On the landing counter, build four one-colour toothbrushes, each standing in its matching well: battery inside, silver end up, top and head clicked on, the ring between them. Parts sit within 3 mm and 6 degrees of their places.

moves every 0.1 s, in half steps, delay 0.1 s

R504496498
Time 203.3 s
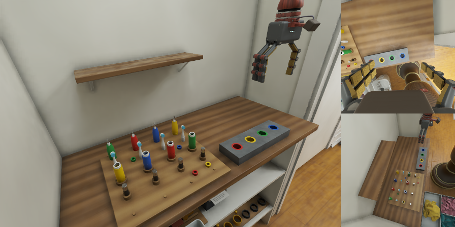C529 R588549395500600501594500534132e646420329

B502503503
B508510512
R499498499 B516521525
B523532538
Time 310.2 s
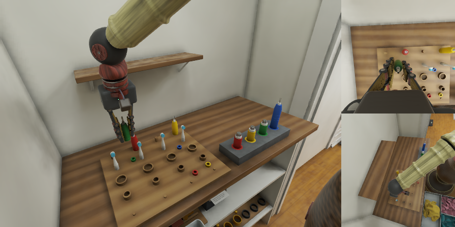C529 R463576365489598518587500549024e558464319

R619490515
R622492518
R622492516
R622492518
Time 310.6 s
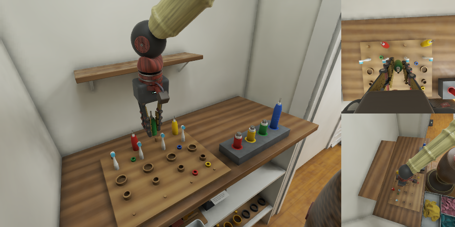C529 R487575368489598518587501549024e575454318

R622494518
R621492519
R622492518
R622492518
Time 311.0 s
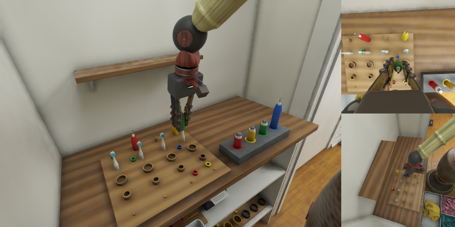C529 R508574372489598518587501549024e591447316

R622492518
R621492519
R621492519
R621492519
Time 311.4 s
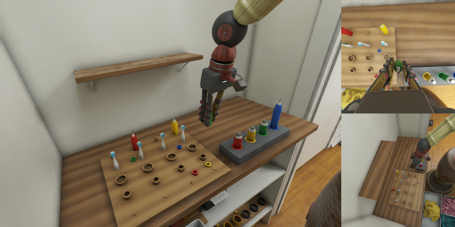C529 R535573376489598518587501549024e606442311

R622492518
R622492518
R622494518499500498500
R620494517
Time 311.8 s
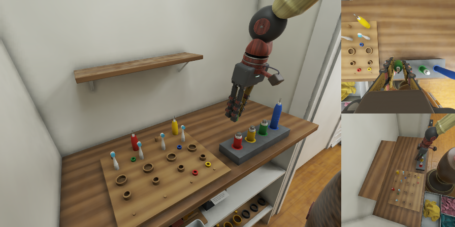C529 R557572379489598518587501549024e619440305

R617494516
R605496515
R588500512
R560510509
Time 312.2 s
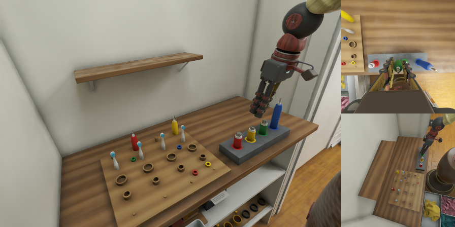C529 R578572382489598518587501550024e625439298

R531516505
R512514503
hold
hold
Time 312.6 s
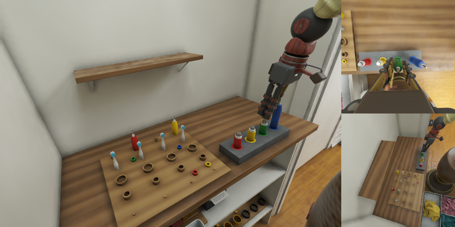C529 R582575383490598518587500549024e625439299

hold
hold
hold
R500498500
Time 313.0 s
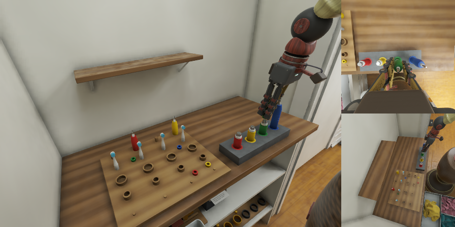C529 R582575382490598518587500549024e625439299

hold
hold
hold
R501504497
R501514497
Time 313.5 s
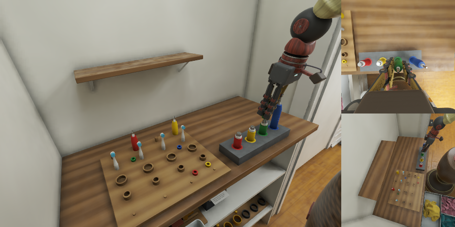C529 R581576382490598518587500549024e625440300

R501520497
R501520497501500502500
R501520497
R504518498
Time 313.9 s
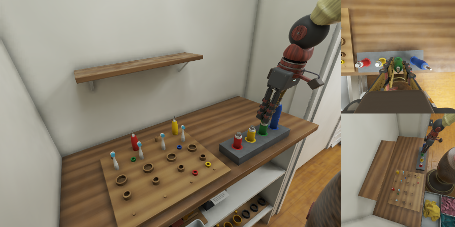C529 R581581382489598518587500549024e623440302

R502510499
hold
R502498499
hold
hold
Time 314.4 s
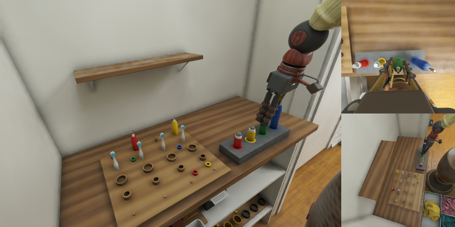C529 R581582382489598518587500549024e622441304

R502504499
R502510499
R502514499
R502518499
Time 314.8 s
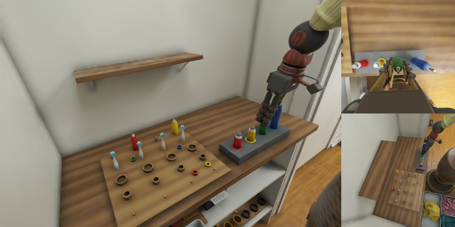C529 R581582382489598519587500549024e622441304

R502518499
hold
R502508499
R502498499
R502488499
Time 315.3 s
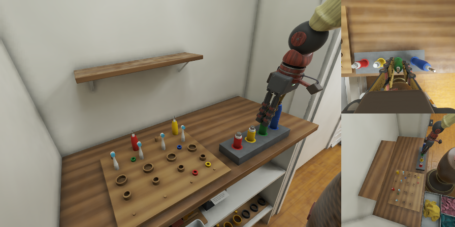C529 R581582382490598519587500549024e622441304

R501480497
R501480497
hold
hold
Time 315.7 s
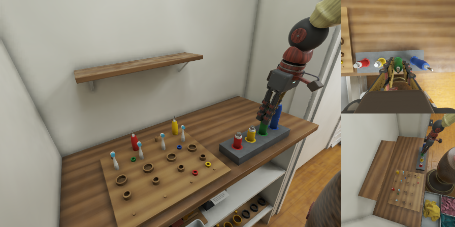C529 R581580382490598519587500549024e623440302

hold
R500506500
R502514499500500500519
R502512499
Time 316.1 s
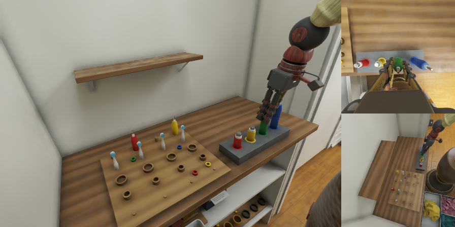C529 R581582382490598518587500549024e622441304

R500504500
R502498499
hold
hold
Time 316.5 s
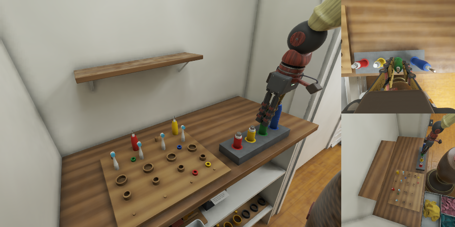C529 R581582382490598518587500549028e622441304

hold
hold
hold
hold
R502468499
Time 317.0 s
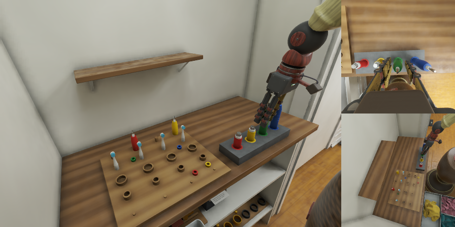C529 R581582382490598518587500549043e622441304

R502438499
R500410500
R500404500
R492408502
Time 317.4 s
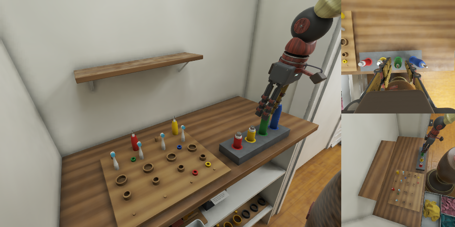C529 R581570382490598519587500549043e627438294

R482424504
R468444507
R453456509
R440472509
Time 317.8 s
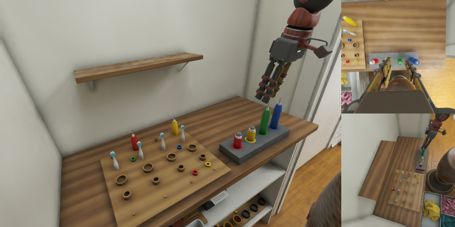C529 R577556383490598519587500549043e629437292

R431484509
R416500510
R403510512
R393522514
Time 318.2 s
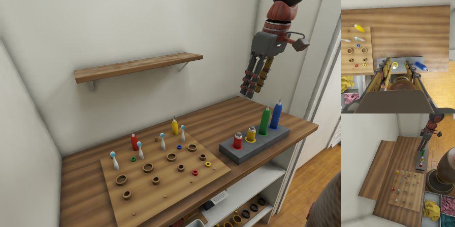C529 R558555385491598518587499549043e622437301

R389528514
R387530515
R389528514
R389528514
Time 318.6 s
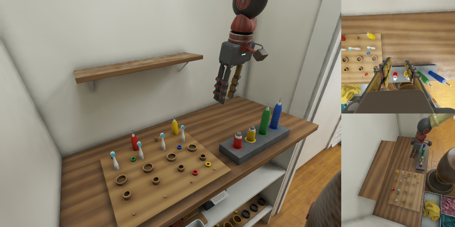C529 R538560388491598518587499549043e607441314

R389528514
R389530514
R390528516
R402528514
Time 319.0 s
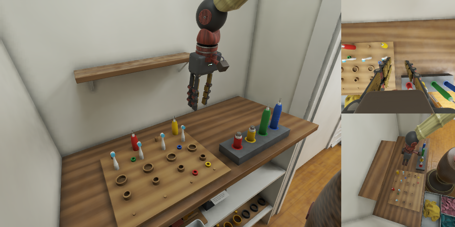C529 R515566391491598518587499549043e590447323

R419526513
R450526507
R475524503
R496514500
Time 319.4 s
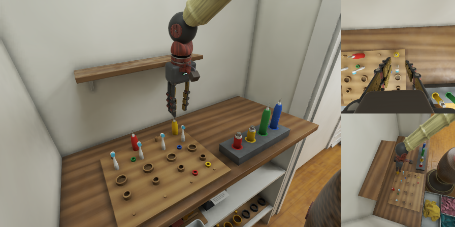C529 R499573393491598518587499549043e581453328

R503504501
hold
hold
hold
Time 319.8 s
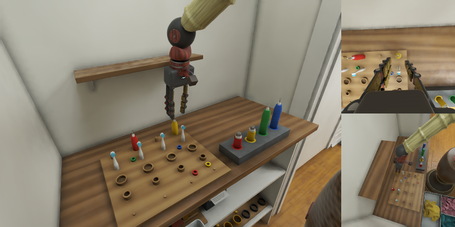C529 R499574393490598518587500549043e580453328

R499514507
R497534512
R496560515
R495572516
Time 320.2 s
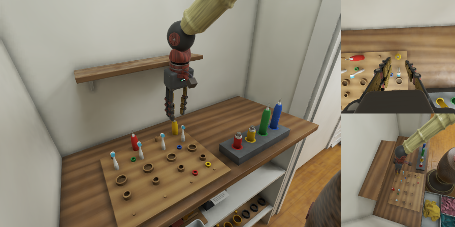C529 R498579395490598518587500549043e577457331

R495578513
R495570512
R498552510
R501534506
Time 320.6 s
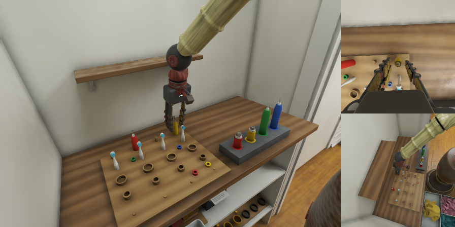C529 R496595398490598518587500549043e571464336

R502514504
hold
hold
R504496498500500500460
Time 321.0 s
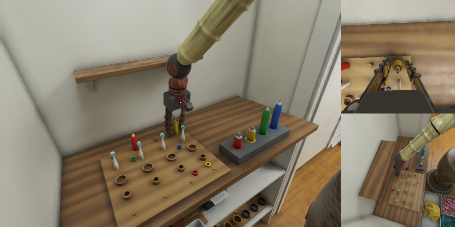C529 R496598399490598518587500549043e570465337

R502498499500500500460
R502498499500500500460
hold
hold
R504496500501500502460
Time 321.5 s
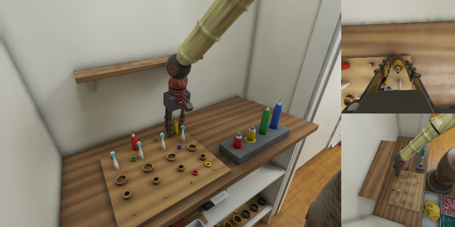C529 R496598398490598518587500549039e570465337

R503496501501500502464
hold
hold
hold
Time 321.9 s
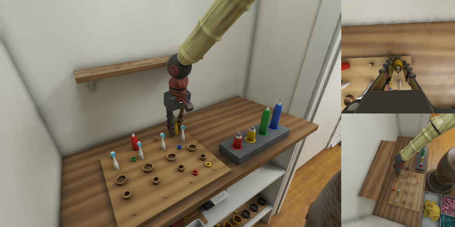C529 R496598399489598519587500549024e570465337

hold
hold
hold
hold
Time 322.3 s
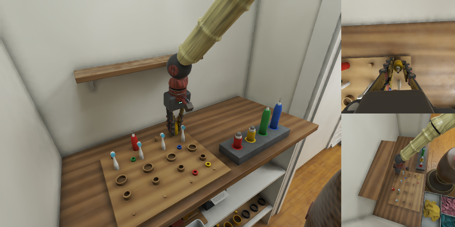C529 R496598399489598519587500549024e570465337

R504476498
R504454498
R506434499
R513432496
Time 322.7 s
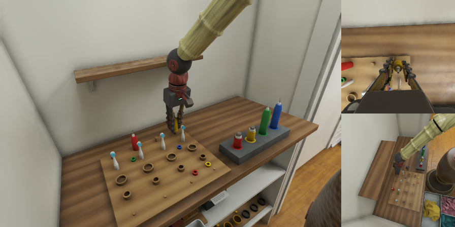C529 R497589398489598519587500549024e573462335

R523434493
R535440490
R548450483
R557456481
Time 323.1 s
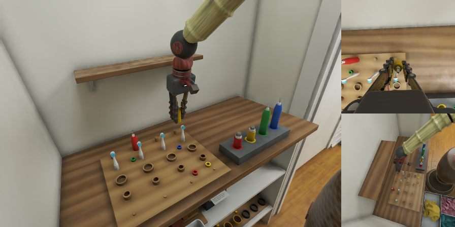C529 R503580396489598519587500549024e581454330

R570466475
R580472472
R591482469
R599488465
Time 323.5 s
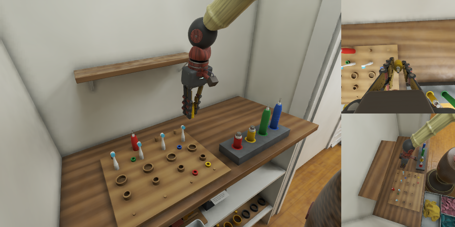C529 R520574390489598519587501549024e593447323

R606492461
R609490462
R610490462
R610492462
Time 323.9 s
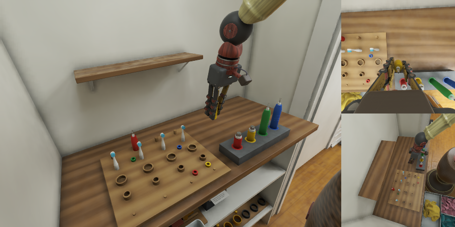C529 R539573383488597519587501549024e608442313

R608492461
R602492463
R591496469
R574502475
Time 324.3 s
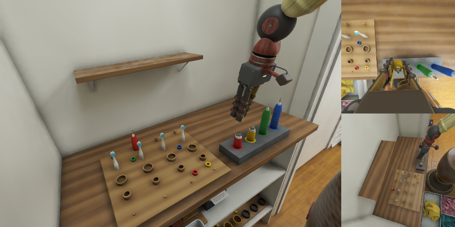C529 R561572375488597519587501549024e621439301

R550512484
R527516491
R510512497
hold
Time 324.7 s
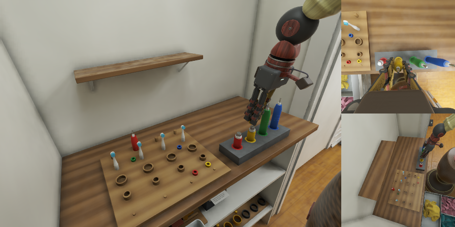C529 R566575374490598519587500549024e623439299

hold
R504496498
hold
hold
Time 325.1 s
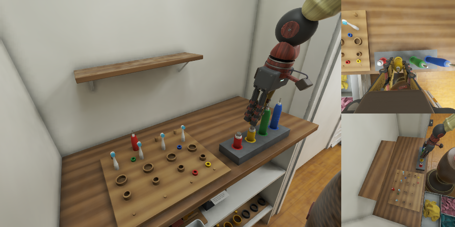C529 R566575373489598519587500549024e623439299

R503506501
R504516500
R504520498
R504520498
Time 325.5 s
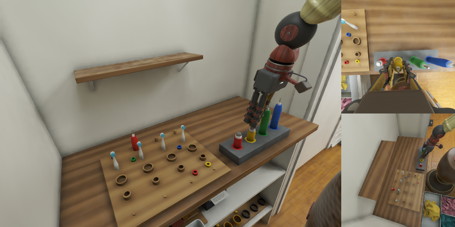C529 R566578373490598518587500549024e622440301

R502520499
R504518498
R502510499
hold
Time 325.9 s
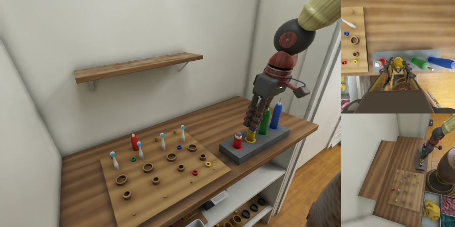C529 R566580373489598519587500549024e621440303

hold
R504502500
R504494500
R504492498
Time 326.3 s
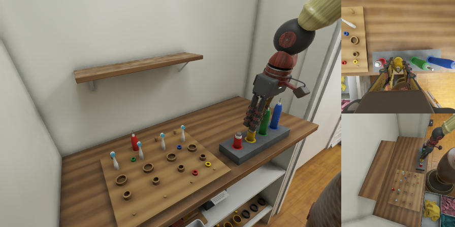C529 R566580374489598518587500549024e621440302

R504494498
R504502498
R504508498
R502508499
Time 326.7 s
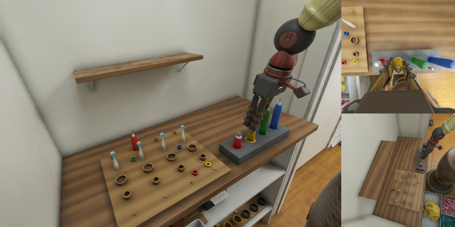C529 R566581373490598519587500549024e621441303

R502504499
R503500501
hold
hold
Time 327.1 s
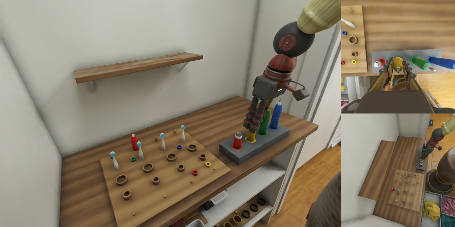C529 R566582373489598519587500549024e620441303

R502498499
hold
R502502499
R504508498
R504512498
R504516498
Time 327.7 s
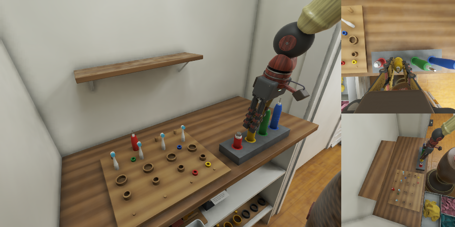C529 R566582373489598519587500549024e620441303

R504520498
hold
R502514499
R502504499498502501500
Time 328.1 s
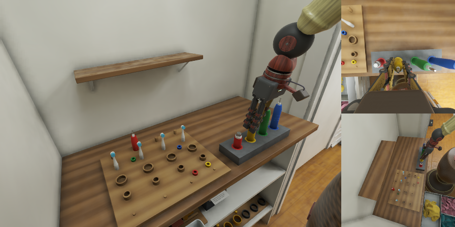C529 R566582373490598519587500549024e619441304

R504494498
R504484498
R504480498
hold
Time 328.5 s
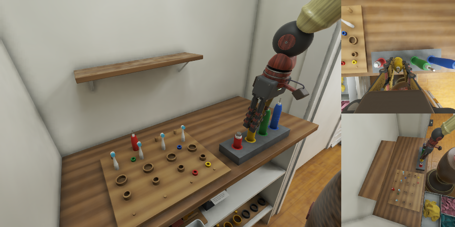C529 R566580373490598518587500548024e621440302

R502492499
hold
hold
hold
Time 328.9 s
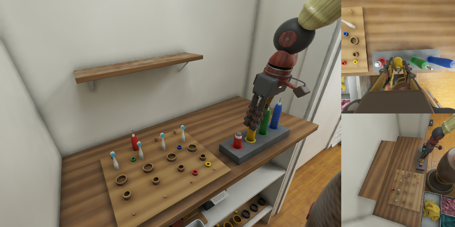C529 R566580373490598518587500548024e621440302

R502506499
R501514497500500500519
R502512499
R502504499
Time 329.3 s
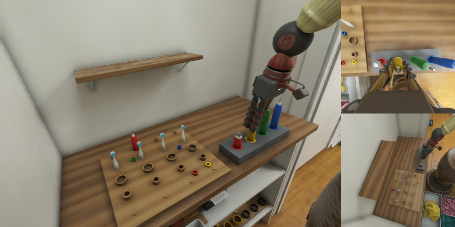C529 R566582373491598518587499548024e620441304

hold
hold
hold
hold
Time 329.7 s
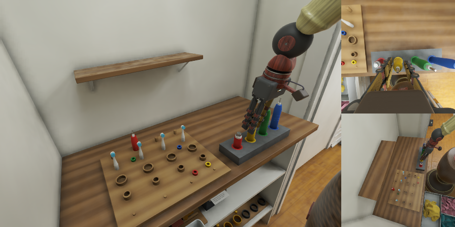C529 R566583373490598518587500548043e620441304

hold
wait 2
R502470499
R502442499
R503416501
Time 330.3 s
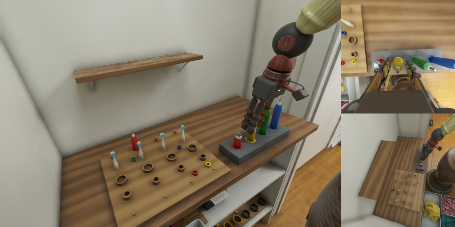C529 R566579373490598518587500548043e622440300

R503410501
R496414502
R489428501
R480442501
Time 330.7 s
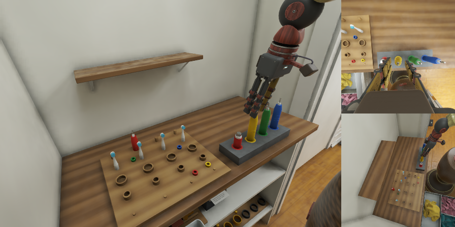C529 R566563373490598519587500548043e629438293

R471450501
R458458501
R446470500
R433482499
